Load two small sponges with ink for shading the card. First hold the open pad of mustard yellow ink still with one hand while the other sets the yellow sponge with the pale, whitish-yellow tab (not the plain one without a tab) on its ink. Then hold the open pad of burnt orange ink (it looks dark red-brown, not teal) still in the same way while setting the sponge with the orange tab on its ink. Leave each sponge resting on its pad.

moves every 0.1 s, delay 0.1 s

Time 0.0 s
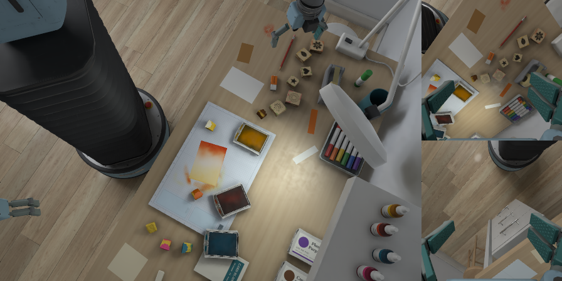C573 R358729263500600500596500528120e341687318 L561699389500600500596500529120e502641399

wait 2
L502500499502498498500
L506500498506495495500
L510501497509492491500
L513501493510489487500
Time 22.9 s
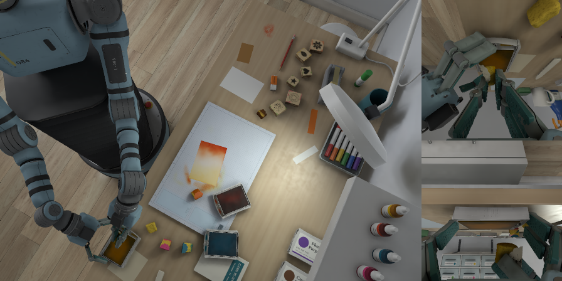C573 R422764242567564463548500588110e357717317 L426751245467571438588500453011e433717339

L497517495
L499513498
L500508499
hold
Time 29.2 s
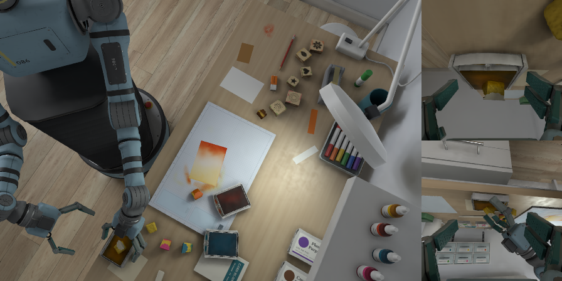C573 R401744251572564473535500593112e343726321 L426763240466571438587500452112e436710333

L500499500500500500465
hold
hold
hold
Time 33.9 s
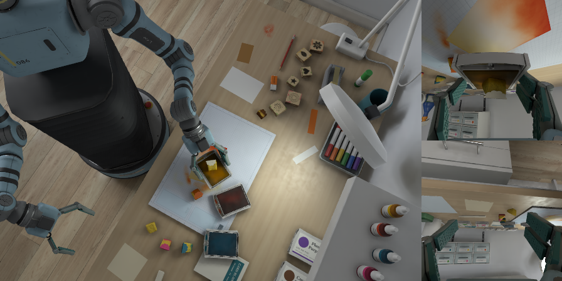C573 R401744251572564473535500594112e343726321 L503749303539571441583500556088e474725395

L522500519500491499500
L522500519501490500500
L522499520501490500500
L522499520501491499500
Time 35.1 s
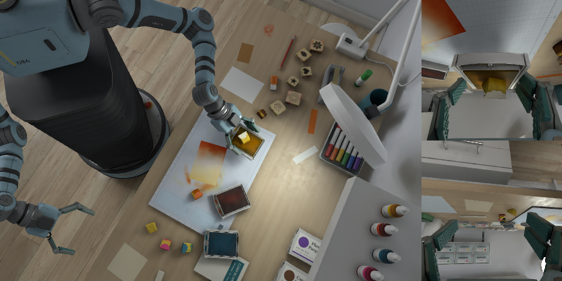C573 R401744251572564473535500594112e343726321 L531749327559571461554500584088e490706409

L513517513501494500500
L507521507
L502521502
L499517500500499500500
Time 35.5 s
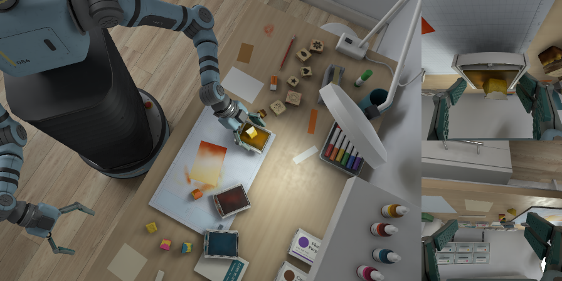C573 R401744251572564473535500594112e343726321 L536756331562571466549500587088e487710409

L498512500
L499507500
hold
L499500500
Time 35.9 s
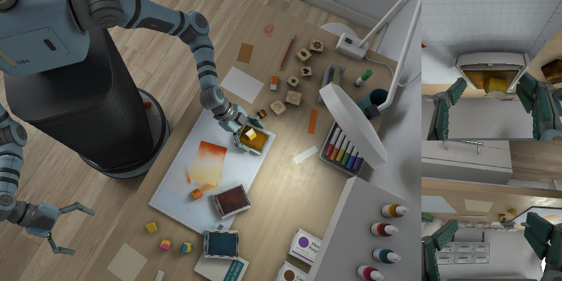C573 R401744251572564473535500594112e343726321 L536761331562571466548500588088e485713408

hold
L500500500500500500524
L500500500
hold
hold
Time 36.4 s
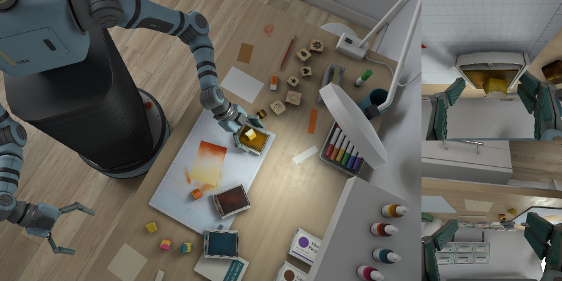C573 R401744251572564473535500594112e343726321 L535761331562571466548500588106e484713408

hold
hold
L499498500
L496490502
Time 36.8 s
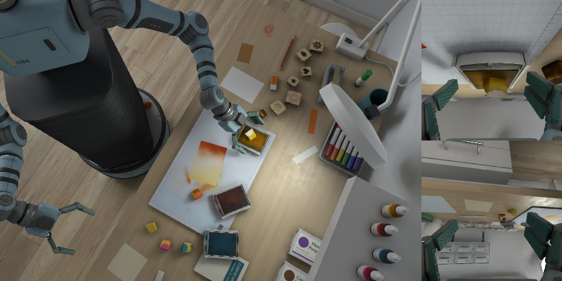C573 R401744251572564473535500594112e343726321 L535761331562571466548500588112e485713409

L492480502500501500500
L484470496500505500500
L478466485501510501508
L477474471502515502500
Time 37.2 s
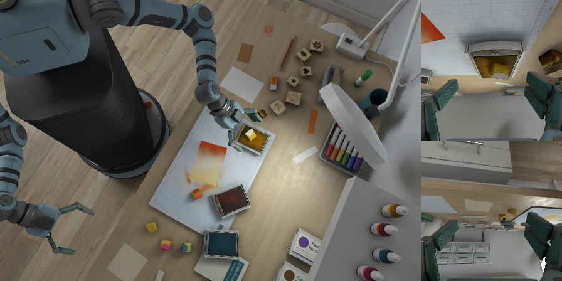C573 R401744251572564473535500594112e343726321 L528748328559571461555499583116e490705411

L479484458502519502500
L481492452501520502500
L481495451501521502500
L481495453501521502500
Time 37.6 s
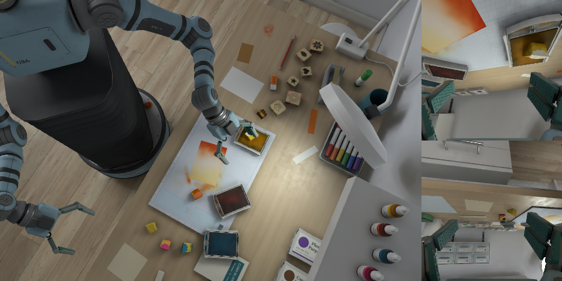C573 R401744251572564473536500593112e343726321 L522746312546574451574499568120e486714399

L480495453501521502500
L482496456501519502500
L484499460501517501500
L487504466500514501500
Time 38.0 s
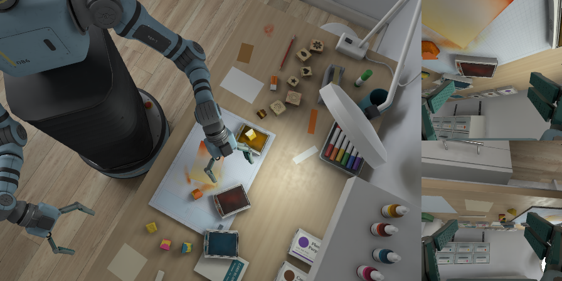C573 R401744251572564472536500593112e343726321 L514745292528577442590499543120e480719382

L491508473500510500500
L496510482500506500500
L498510490
L500507497
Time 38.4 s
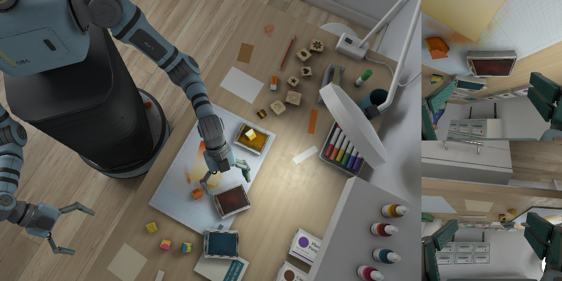C573 R401744251572564473536500593112e343726321 L513749286523577441593500536120e477720374

hold
hold
hold
L502506493
L504513487
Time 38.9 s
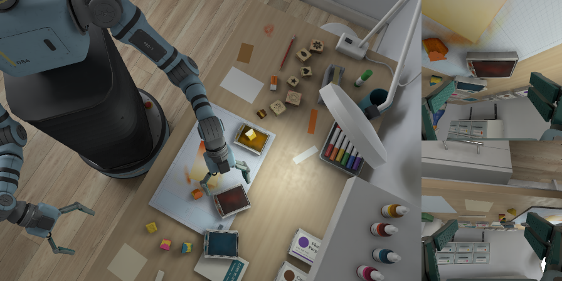C573 R401744251572564473535500594112e343726321 L513750285524577441593500536120e476720373

L506519483
L506521482
L506519484
L504516488
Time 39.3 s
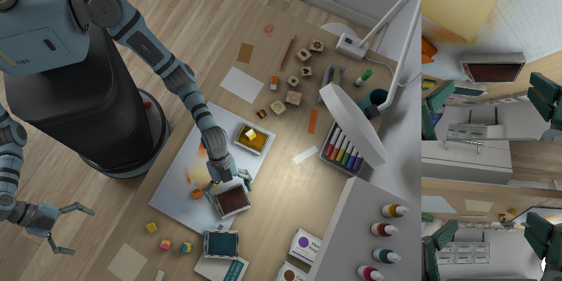C573 R401744251572564473536500593112e343726321 L516759278523577441593500536120e473719364

L503512492
L502509494
L501505497
hold
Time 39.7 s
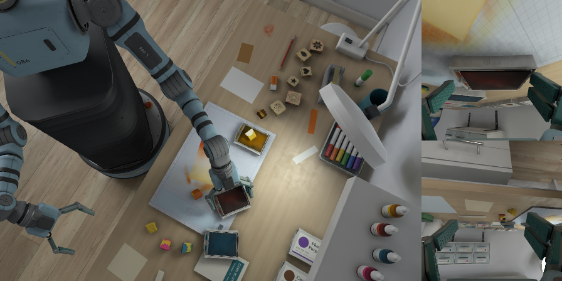C573 R401744251572564473535500593112e343726321 L517763275523577441593500536120e472718361

hold
L500500500500499500481
hold
L500500499500500500500
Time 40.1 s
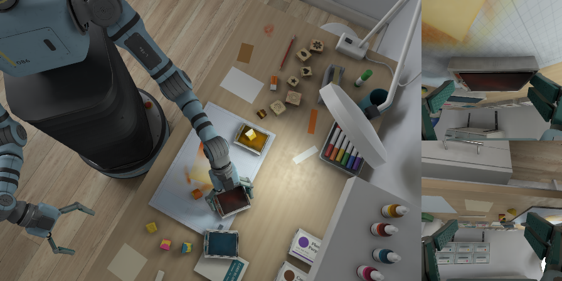C573 R401744251572564473535500594112e343726321 L517763275524577441593500537117e472718361

hold
hold
hold
L500490500
L498479499
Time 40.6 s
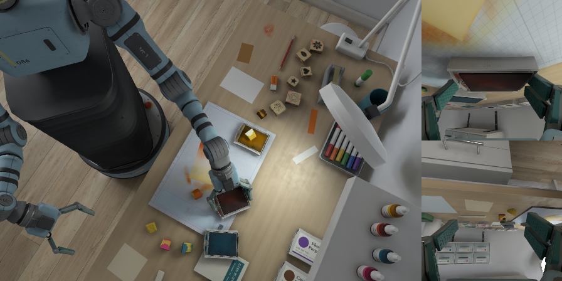C573 R401744251572564473535500594112e343726321 L517763275524577441593500537111e472718361

L487471495500503500500
L473470489500507500500
L459479482500511500500
L451491478500513501500
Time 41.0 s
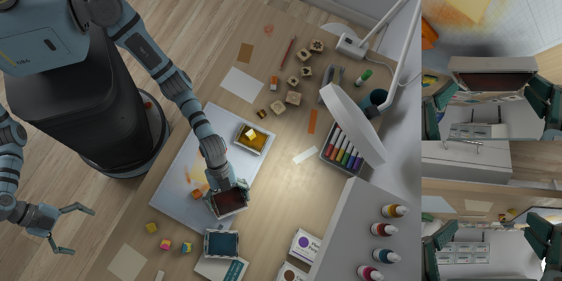C573 R401744251572564473535500594112e343726321 L510752272521577440595499532111e470719359

L447498477499514501500
L447499478500513501500
L446499478500513501500
L446499478500514501500
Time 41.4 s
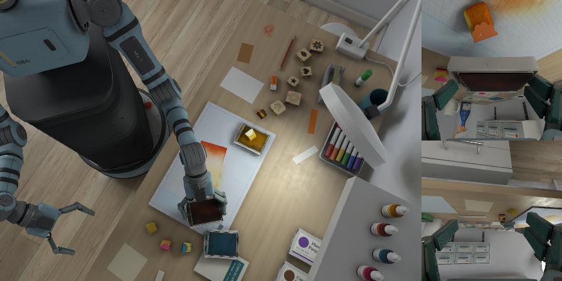C573 R401744251572564473535500593112e343726321 L488751263509577437599499514111e459721353

L447500478499514501500
L446500478500513500500
L446499478500513500500
L446499478500513501500
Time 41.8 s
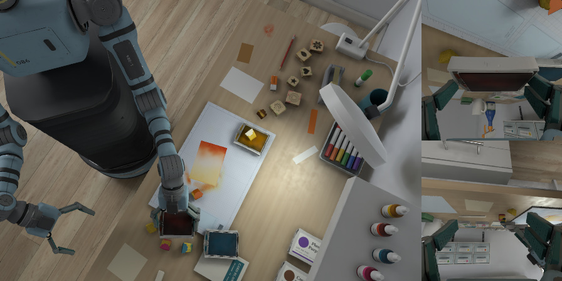C573 R401744251572564473536500593112e343726321 L463751253496577436600499493111e448720345

L447499479500513501500
L447499479499513500500
L447500479499513500500
L452503481500512501500
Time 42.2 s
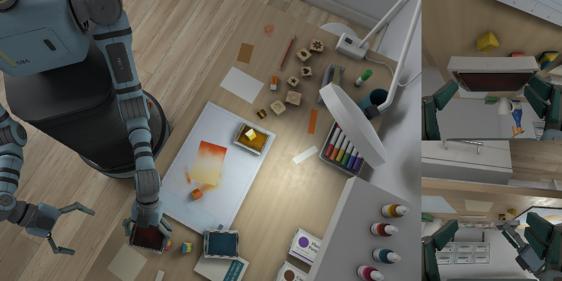C573 R401744251572564473536500593112e343726321 L442751244484577438597499475111e437715338

L462513485500510501500
L474523490499507500500
L487527495499503500500
L497524499
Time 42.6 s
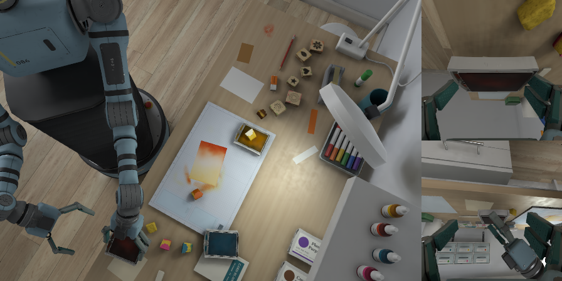C573 R401744251572564473536500593112e343726321 L429759239477577440593500464111e434710333

L501518501
L502513501
L502507501
hold
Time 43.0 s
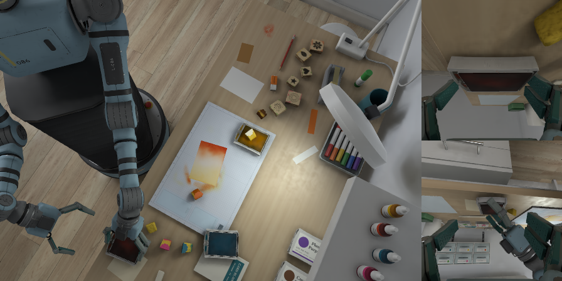C573 R401744251572564473535500593112e343726321 L430765239477577440593500464111e435709332

hold
hold
L500501500500500500510
hold
hold
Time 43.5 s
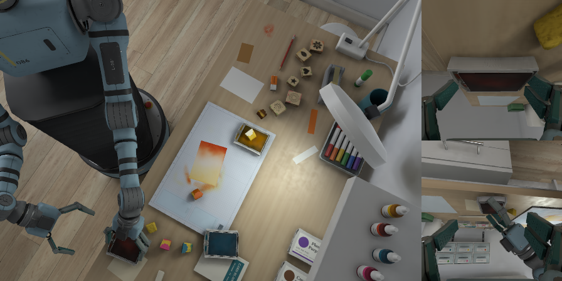C573 R401744251572564473535500594112e343726321 L430765239477577440593500464118e435709332

hold
L501498501
L501491503
L503483507
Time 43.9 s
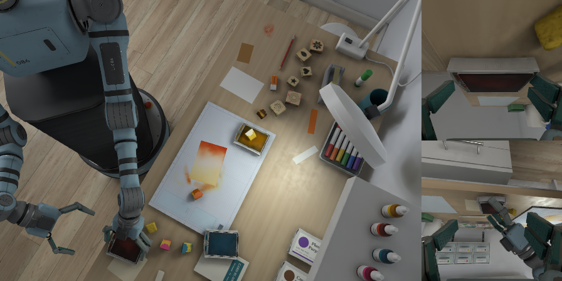C573 R401744251572564473535500594112e343726321 L430765239477577440593500464120e434710333

L508473513500499501500
L515468521500498500460
L525472527500497500460
L534479531500496501460
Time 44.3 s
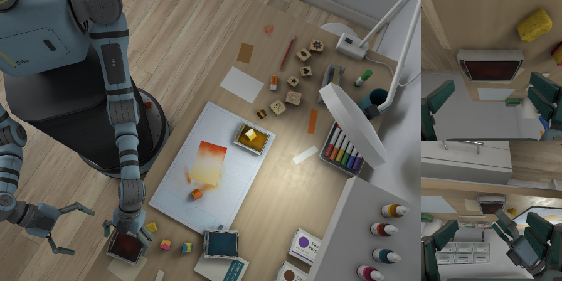C573 R401744251572564473535500594112e343726321 L434753246479576439594499467114e435719340

L539488532500495501460
L541493531500494501465
L543495532500494501500
L542495532500494500500
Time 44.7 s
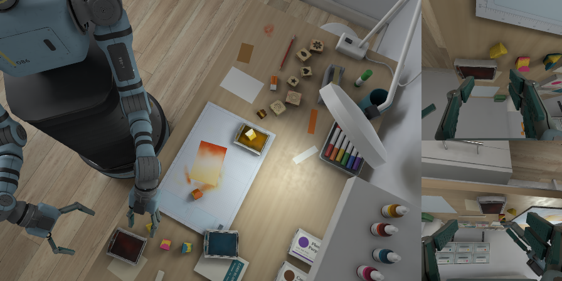C573 R401744251572564473535500594112e343726321 L453748261484576437597500476054e445726351

L542494533500494500500
L542494533500494500500
R504504499 L543495533500493500500
R509508497 L541495532500493501500
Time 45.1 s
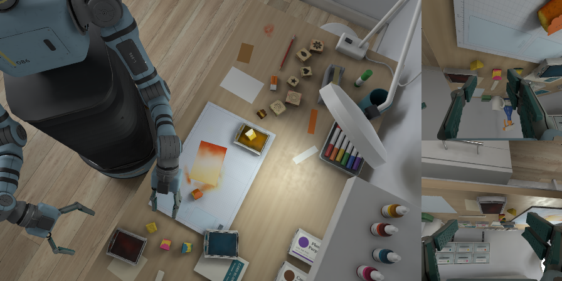C573 R401744251572564473535500594112e344726321 L468746273490575435599499484054e460728364

R513511496 L537496528499494501500
R514512494 L533497525500495500500
R513512495 L527499520500496500500
R511510495 L521501516500497500500
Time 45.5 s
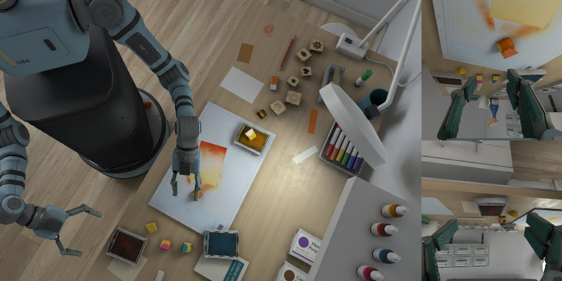C573 R408750249572564473535500594112e347724320 L484744285495575434600500492054e473724377

R508507497 L513504511
R506505498 L507506506500499500500
L503505502
hold
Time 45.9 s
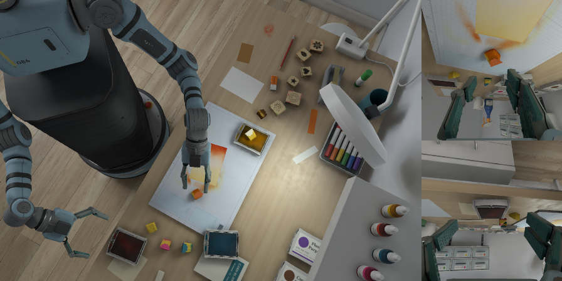C573 R410752248572564473535500594112e349723320 L488746288496574433600500494054e476723381

hold
hold
R506505497 L499506498
R512510495 L499513495
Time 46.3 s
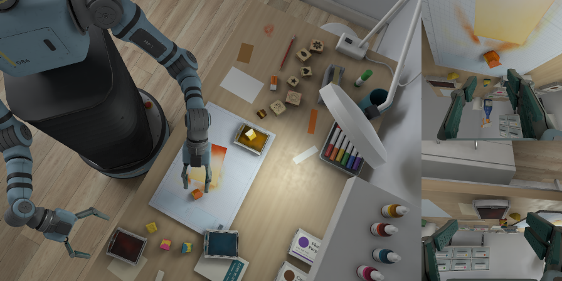C573 R412754247572564473535500594112e350723319 L487748287496574433600500494054e475724381

R516515493 L499520492
R518516492 L499522491
R517515493 L500520491
R515513495 L500517492
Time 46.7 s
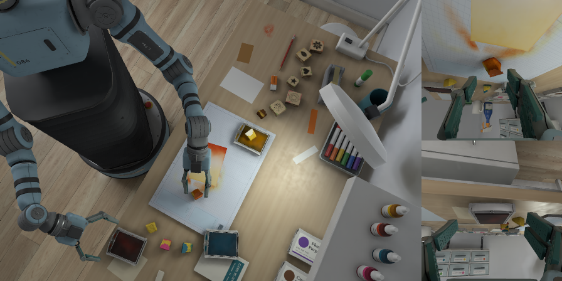C573 R418760244572564473535500594112e353718315 L487756284496574433600501494054e471726378

R511510496 L499513494
R508507497 L499508497
R504503498 L499504499
hold
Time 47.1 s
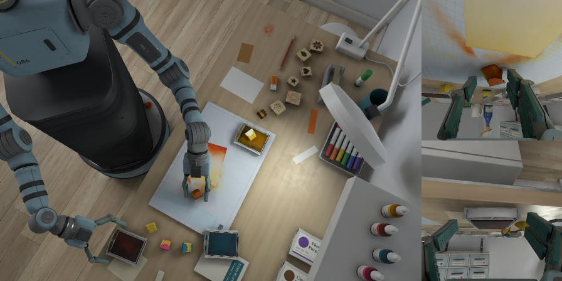C573 R422763243572564473535500594112e356714312 L487760282496574433600500494054e468727376

L500500500
R500500500500501500468 L500500500500500500460
L500500500500500500460
L500499500500500500460
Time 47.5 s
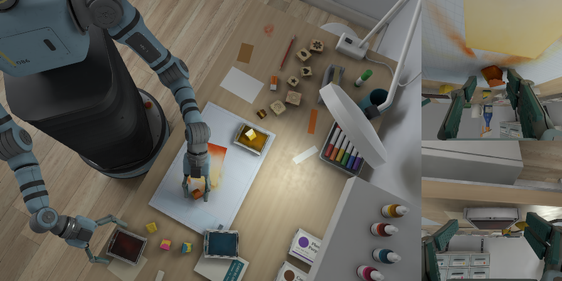C573 R422763243572564472536500593099e356714312 L487760282496574433600500494044e468727376

R500499500 L500499500500500500467
hold
hold
hold
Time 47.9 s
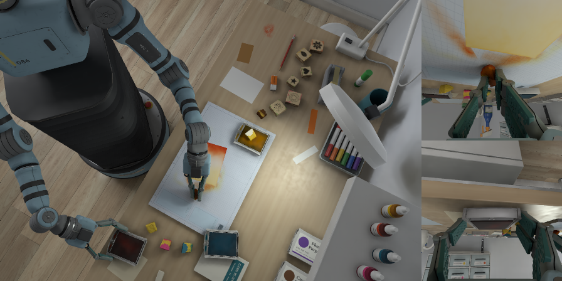C573 R422763243572564472536500593088e356714312 L487760282496574433600500494011e468727376

hold
L500491500
L498481498
L489473492500502500500
L477474484501504500500
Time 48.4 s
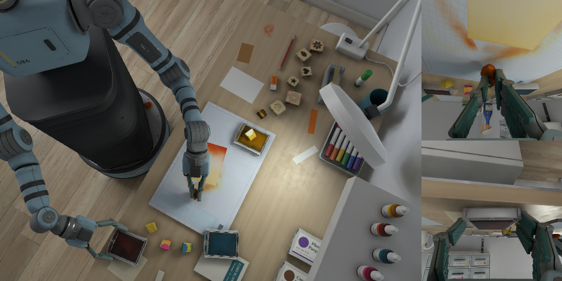C573 R422763243572564472536500593088e356714312 L484752280495574433600500493011e469726374

L466480475501506500500
L459489469501507500500
L456495467500507500500
L455497468500507500500
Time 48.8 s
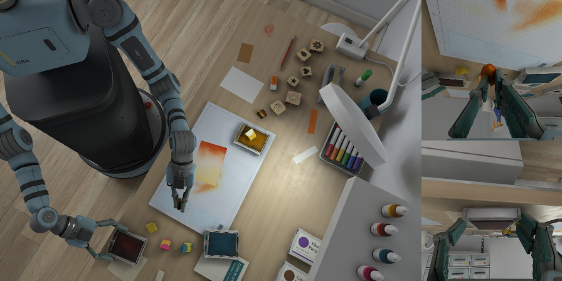C573 R422763243572564472536500593088e356714313 L470748270490575435599500485011e458726360

L455497468500507500500
L455497469501507500500
L456497469501507500500
L456498469500507500500
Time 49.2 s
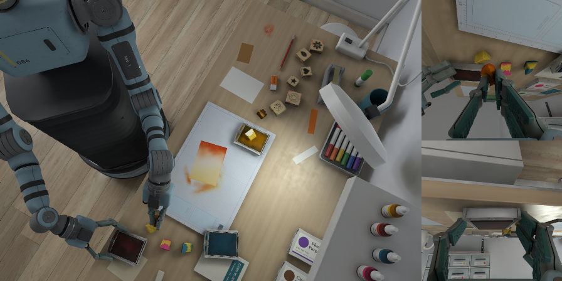C573 R422763243572564472536500593088e356714313 L450747255483577438596501474011e445723347

L458499470500507499500
L460501471500507499500
L467506475500505500500
L475513479499503500500
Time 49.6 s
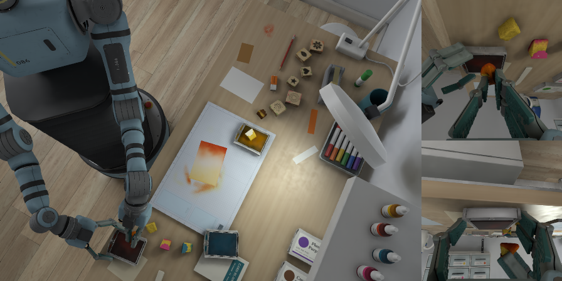C573 R422763243572564472536500593088e356714313 L436748244478577440594500466011e436714337

L486518486499501500500
L494519492
L499515496
L500512499
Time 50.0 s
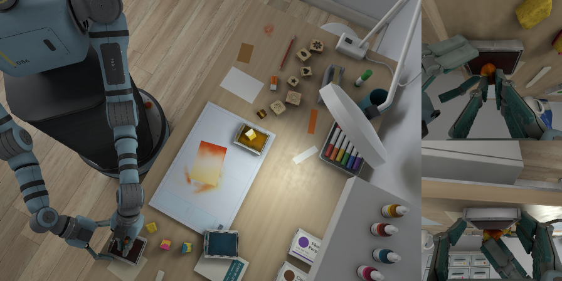C573 R422763243572564472536500593088e356714313 L431756240477577440593500464011e435711333

L501507500
hold
R500499500500500500490 L501501500500500500500
hold
